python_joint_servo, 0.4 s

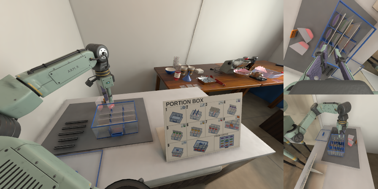R joints -55 114 76 98 -117 -100 22, 697 2 199, -1 0 -100, -94 -34 1, 20. Torso joints 618. Base. Camera 238 -29 542, 75 -27 -60, -34 -94 0
arm.servo_j([-0.953, 1.994, 1.330, 1.707, -2.040, -1.741, 0.378])
arm.gripper.move(0.020)
torso.move(0.618)
base.move(0.000, 0.000, 0.000)

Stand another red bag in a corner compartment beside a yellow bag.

arm.servo_j([-0.741, 1.993, 1.497, 1.336, -1.971, -1.735, 0.260])
torso.move(0.617)
